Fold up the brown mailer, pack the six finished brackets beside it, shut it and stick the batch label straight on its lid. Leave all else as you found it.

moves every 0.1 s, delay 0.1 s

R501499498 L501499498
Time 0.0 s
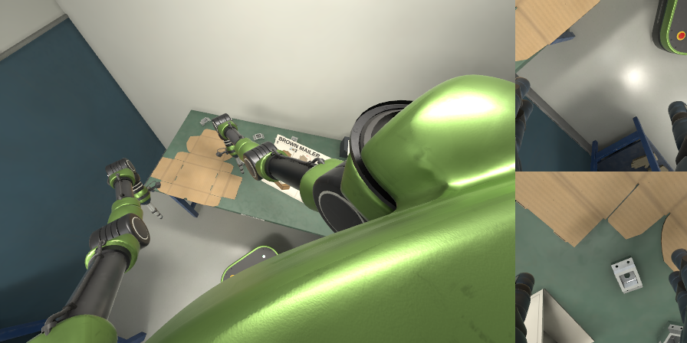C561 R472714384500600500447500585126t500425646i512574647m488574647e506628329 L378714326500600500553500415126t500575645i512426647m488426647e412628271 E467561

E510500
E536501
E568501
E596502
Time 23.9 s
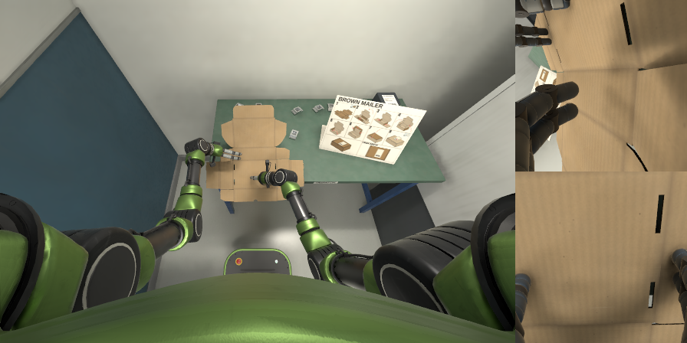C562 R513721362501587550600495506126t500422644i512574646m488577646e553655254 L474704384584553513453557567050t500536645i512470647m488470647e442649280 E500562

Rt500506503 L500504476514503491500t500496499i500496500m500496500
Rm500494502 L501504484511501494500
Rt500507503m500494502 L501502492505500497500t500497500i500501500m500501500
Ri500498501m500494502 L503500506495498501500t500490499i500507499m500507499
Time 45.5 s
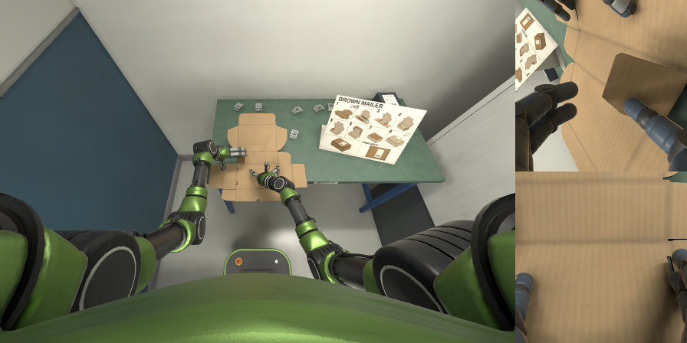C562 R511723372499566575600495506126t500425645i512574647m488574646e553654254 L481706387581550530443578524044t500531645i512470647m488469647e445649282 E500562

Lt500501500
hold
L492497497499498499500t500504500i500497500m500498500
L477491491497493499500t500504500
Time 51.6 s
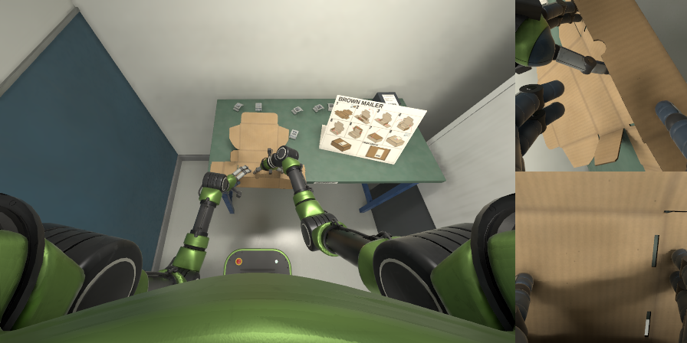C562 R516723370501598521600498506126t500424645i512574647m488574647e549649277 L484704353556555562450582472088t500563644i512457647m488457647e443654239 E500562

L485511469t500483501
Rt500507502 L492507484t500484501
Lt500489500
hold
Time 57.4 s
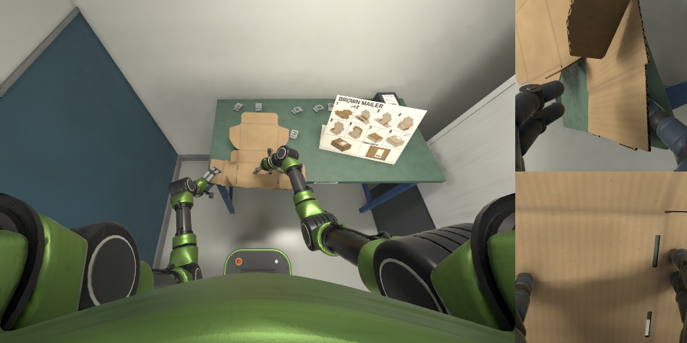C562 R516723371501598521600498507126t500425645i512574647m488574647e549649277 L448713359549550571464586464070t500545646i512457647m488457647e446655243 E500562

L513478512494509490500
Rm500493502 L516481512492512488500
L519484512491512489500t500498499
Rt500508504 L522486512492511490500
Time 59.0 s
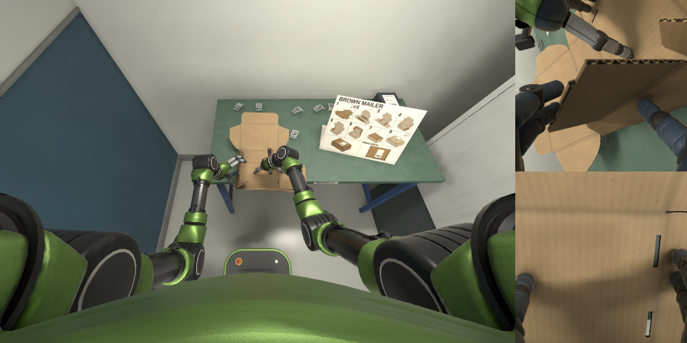C562 R517723370501598521600498507126t500426645i512574647m488574646e550649277 L481702366565558550450581470070t500544645i512457647m488456647e446654258 E500562

hold
Lm500502500
Rt500507503m500494503 L503502499500500498500
hold
L496502500499498494500
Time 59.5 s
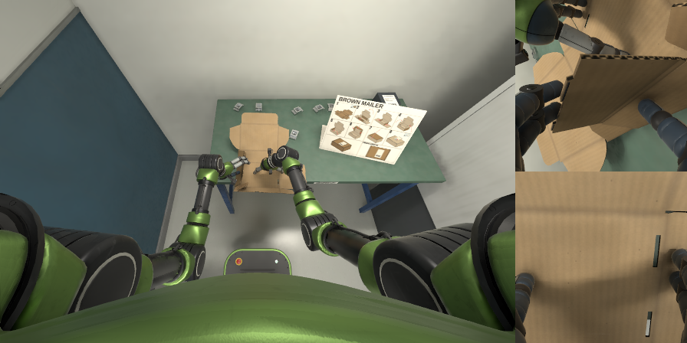C562 R517723370501598521600498507126t500425646i512574647m488574647e550649277 L482702366564560549446580472071t500545645i512457647m488456647e446654258 E500562

Rt500506503 L484500501496494488500m500502500
L472499501495490484500t500497500i500502500m500503500
L464499500495489483500t500493500i500506500m500506500
Rm500496501 L461502498497489486500t500487498i500511499m500512499
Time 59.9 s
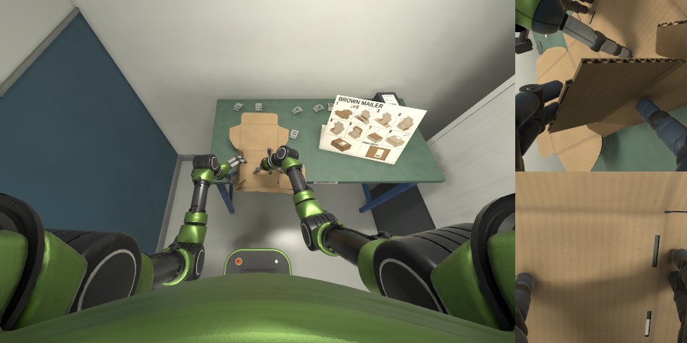C562 R516723371501598521600497507126t500425646i512574647m488573648e549649277 L478702366567555550455583467068t500542646i512457647m488456647e445654258 E500562

L461504494498490490500t500484497i500514498m500514498
Rt500507502 L462505491499490494500t500489498i500509499m500510499
Rm500497501 L463506489500492497500t500499500i500501500m500502500
L465506485501493499500t500504501i500497501m500498501
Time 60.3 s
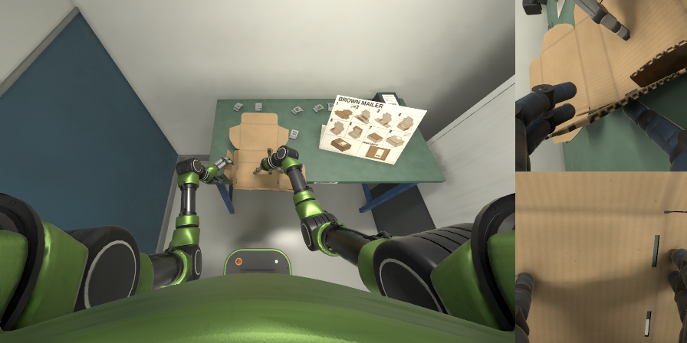C562 R516723370501598521600497507126t500425646i512574647m488573647e549649277 L465703365567548557471587460041t500528643i512470645m488469645e444655255 E500562

Rm500497501 L466506480502494501500t500508502i500493501m500494501
L469501469502494503500t500509502i500493501m500493501
L474494456501493505500t500512501i500490500m500490500
Rm500497501 L481484455502496508500t500508500i500494500m500494500
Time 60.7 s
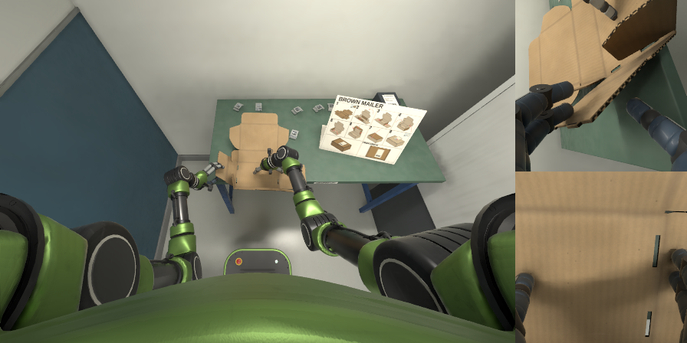C562 R516723370501598521600498507126t500425645i512574647m488573647e549649277 L452705359563547562475588459052t500535645i512465646m488465646e445655248 E500562

L488475467505502512500t500508500i500492500m500492500
L493468483508508515500t500506500m500494500
L495466492509511517500t500506500i500494500m500494500
Rt500506503 L496465495509512518500t500506500i500494500m500494500
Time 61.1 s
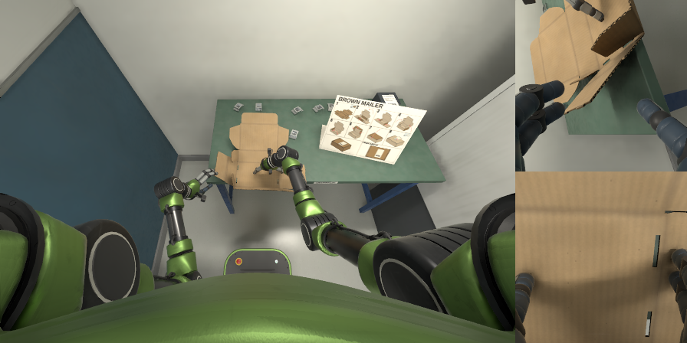C562 R516723371501598521600498507126t500425645i512574647m488573647e549649278 L446697347556551565464586464071t500545646i512456647m488456647e449654236 E500562

Rm500498501 L497466495510513518500i500495500m500495500
L497472496508511515500t500503500
L499483498
L500493499502502504500
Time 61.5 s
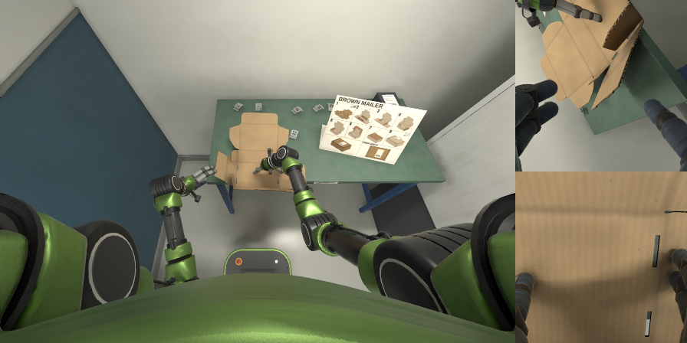C562 R516723371501598521600498507126t500425646i512574647m488573647e549649278 L445685345555556563441579481083t500550646i512451647m488450647e450653232 E500562

hold
Rt500506502 L500500500501500500500
Rm500499500
hold
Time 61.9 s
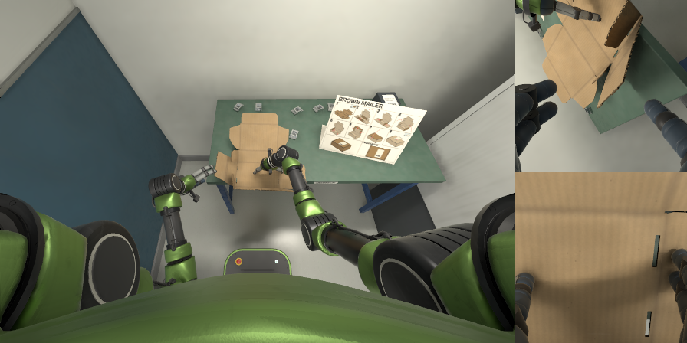C562 R516723371501598521600498507126t500425646i512574647m488573647e549649277 L445684345554556563439578483083t500551646i512450647m488450647e450653232 E500562

L501498501500499499500t500504500i500496500m500496500
L508487508498494495500t500505500i500495500m500495500
L515475516496488491500
Rm500499501 L520468520495483488500
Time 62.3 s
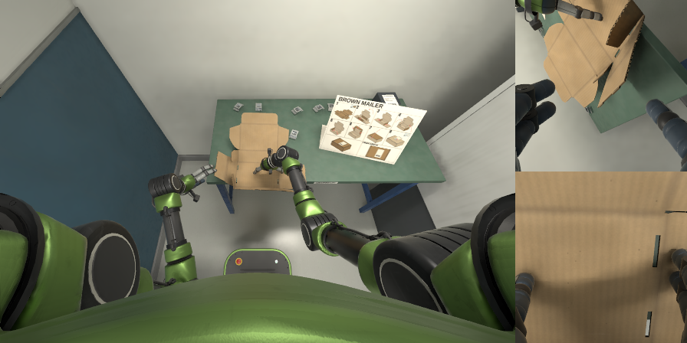C562 R516723371501598521600498507126t500425646i512574647m488574646e549649278 L445683346554555564441579481089t500554646i512448647m488448647e450653232 E500562

L520467521494481487500
L519470519494481487500
Rt500505502 L518472517494481487500
L517476515494482488500
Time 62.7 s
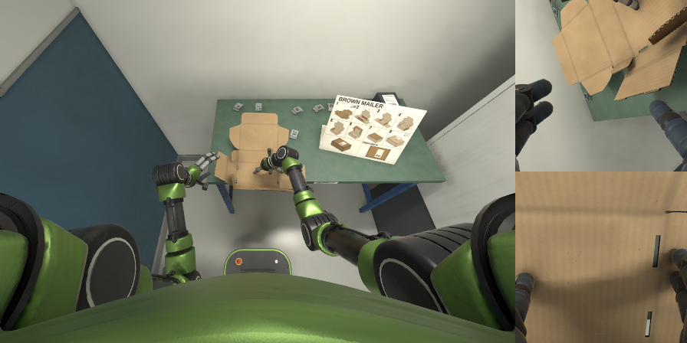C562 R516723370501598521600498507126t500425646i512574647m488574647e549649277 L452673353547552571459584465093t500555646i512446647m488446647e447654238 E500562

L515478513494481488500
L514481512493481488500
R502508496 L512485511493481487500
R502504496 L511488510493481487500
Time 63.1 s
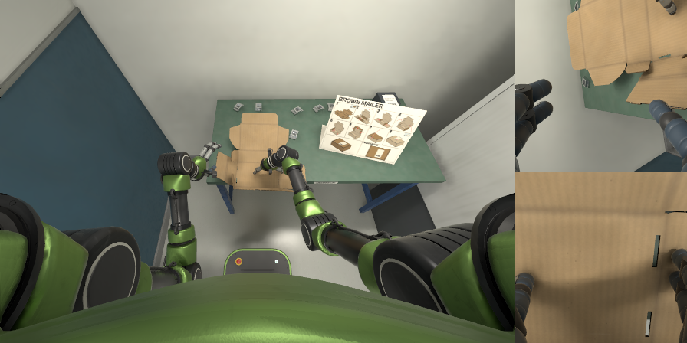C562 R516723370501598521600498507126t500425646i512574647m488574647e549649277 L457665358538552577480585452093t500555646i512446647m488446647e445655245 E500562

R502499496 L510490509493481488500
R501494496 L509492509493481488500
R500488497500501498500m500500499 L508495508493481488500
R495475499499506502500m500501499 L507498507493481488500
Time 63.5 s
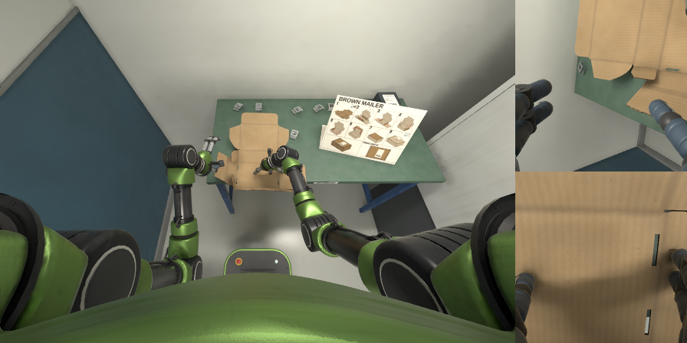C562 R517723369502598520600497507126t500427646i512574647m488573647e549650276 L460661361527554579505582443093t500555646i512446647m488446647e445655249 E500562

R490463500497512506500t500499499 L506500507493481488500
R488456499495517509500t500496498 L506502507492482488500
R489454498494519511500t500495498 L505504507492482488500
R494456497493519511500 L505506507492482488500
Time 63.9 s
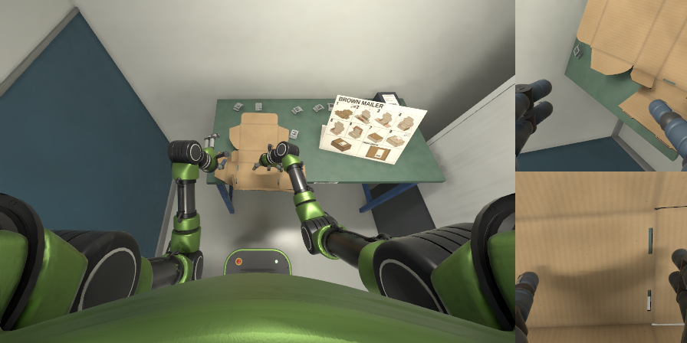C562 R514712369499598518600502496126t500428646i512574647m488573646e549650274 L462661364517558579530574439093t500555646i512446647m488446647e445655253 E500562

R498458495493519512500 L505509506492481488500
R503461493492519511500 L505511506491481488500
R506464492492519511500 L505512506491481488500
R510468491492519511500 L506513506491482488500
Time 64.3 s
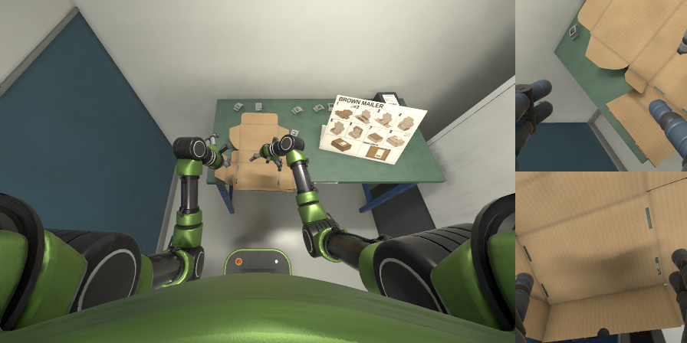C562 R512698368489599511595514472126t500425645i512574647m488574646e551651272 L464664366508565576553562442093t500555646i512446647m488446647e445654256 E500562

R513471491492519511500 L506515506491482489500
R517475491491519511500 L507517506491482489500
R519479491491519511500 L508518506490482489500
R522484491491519510500 L509520505490482488500
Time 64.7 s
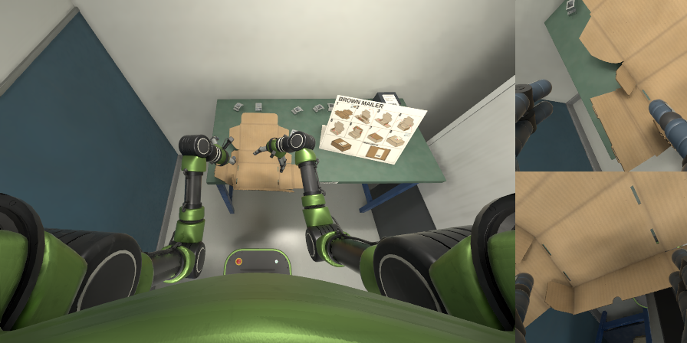C562 R516687365477597505584522450126t500425645i512574647m488574646e553652268 L465669369501572569572547449093t500555646i512446647m488446647e446654259 E500562

R523488491491519510500 L511522504490482488500
R524492491491519510500 L513523503490482489500
R524495492491519510500 L515524503489482489500
R525500493491519510500 L518526502489483489500
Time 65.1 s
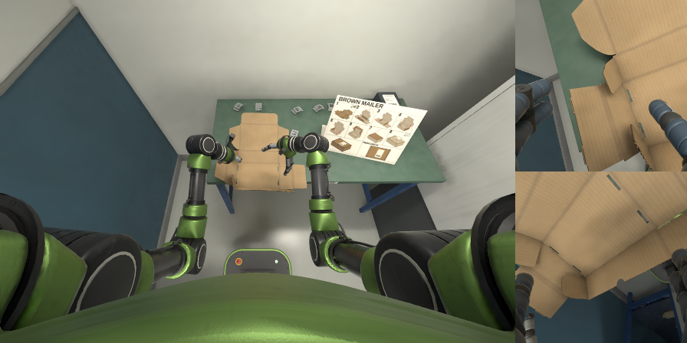C562 R523683362466594501567525430126t500425645i512574647m488574646e555653264 L469677371497580559587531462093t500555646i512446647m488446647e446654262 E500562

R525504494491519510500 L521528501488483489500
R524508496492519510500 L526530499488483490500
R524511496492519510500 L531532497488483490500
R524515497493519510500 L538535493487484491500
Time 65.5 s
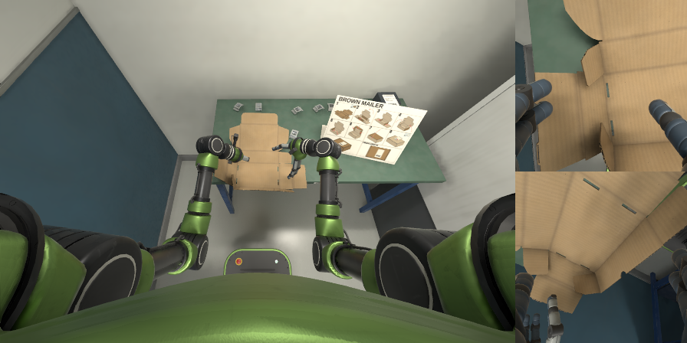C562 R531683360455589501546524415126t500425645i512574647m488574646e556654260 L476687371497589546596515478093t500555646i512446647m488446647e447653265 E500562

R524519498493519510500 L541538489487486492500
R524524498493519511500 L531544491491490494500
R525526500493519511500 L517551494
R527530500494519511500 L505556497
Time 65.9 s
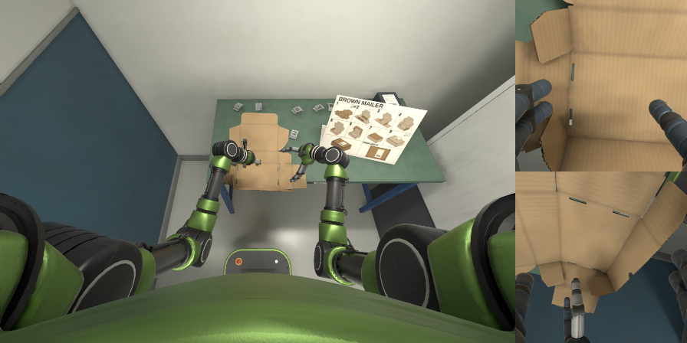C562 R539689360444583505523521405126t500425645i512574647m488574646e557654256 L488700368498595532600504494093t500556646i512446647m488446647e450652268 E500562

R529532500495519511500 L500555498
R535534500495520512500 L498544499
R539533500496519511500 L499531499
R530524499498513508500 L499521499
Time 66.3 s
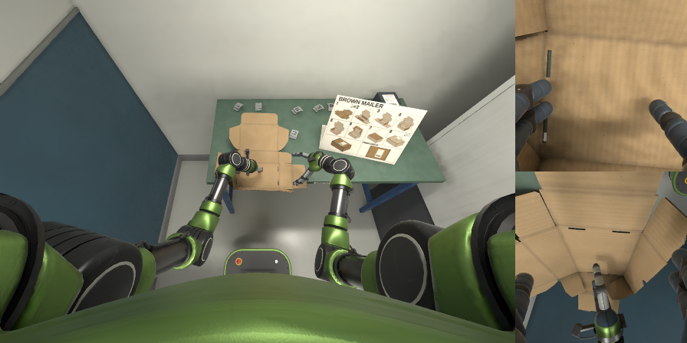C562 R551701360434573514494514401126t500425645i512574647m488574646e558654254 L490720368499595531600503495093t500556646i512446647m488446647e450652269 E500562

R517512499 L500517499
L499514498
hold
hold
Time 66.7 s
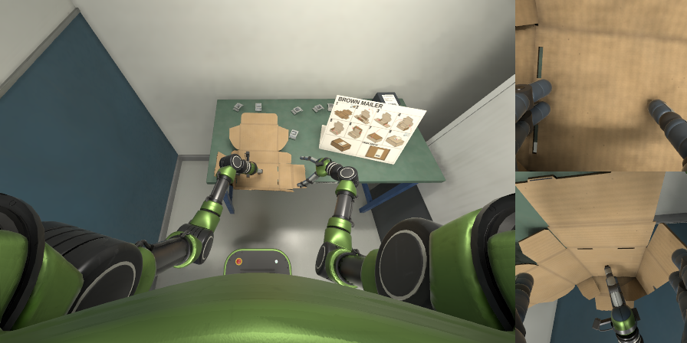C562 R557706361431570520485513402126t500425645i512574647m488574646e558654256 L490723370499595532600503496093t500555645i512446647m488443645e450652272 E500562

Lt500502500m500503502
hold
hold
Lt500502501m500504503
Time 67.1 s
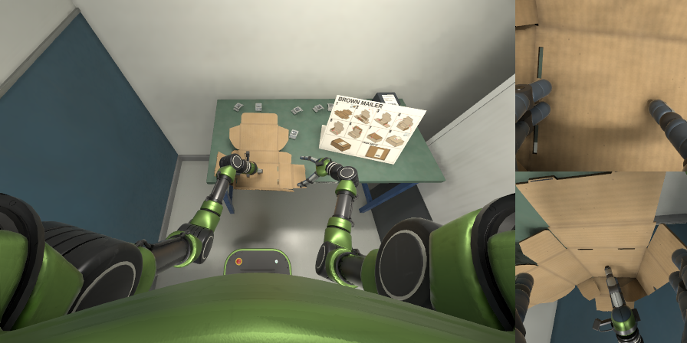C562 R557706361432570520485513402126t500425645i512574647m488574646e558654256 L490722369499595532600503496093t500555645i512446647m488444645e451652271 E500562

R499500501
R499501502
R499501503
Lm500504502
Lt500503500
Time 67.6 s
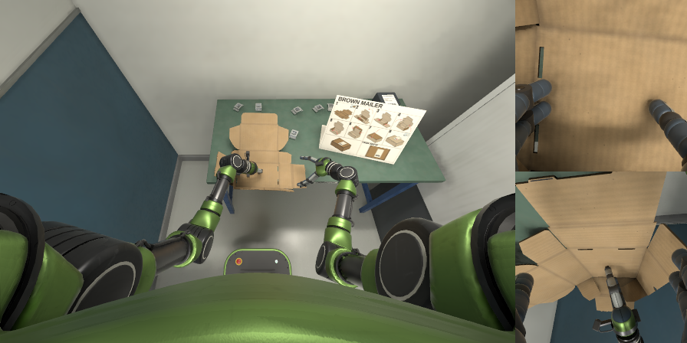C562 R557706361432570520486513402126t500425645i512574647m488574646e559654256 L490722369498595532600503496093t500555646i512446647m488444646e451652271 E500562

Lm500505502
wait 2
R497519491497494501500
R494537481494489502500
R488544477493487502500
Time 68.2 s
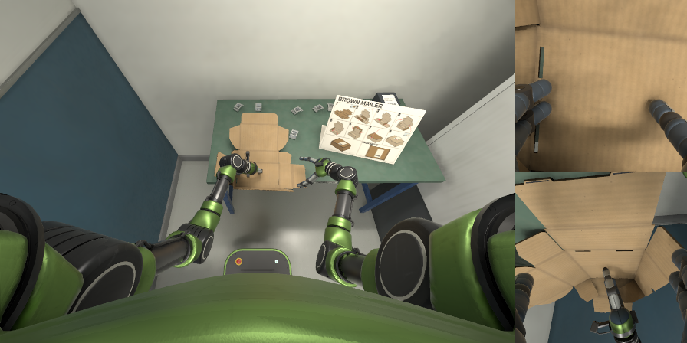C562 R556709360431570516489512401126t500425645i512574647m488574646e559654256 L490722370498595532600503496093t500555646i512446647m488445646e451652271 E500562

R482536482495489501500 Lt500503500
R476519494497492500500 Lm500505503
R475505506 Lm500506503
R480493518
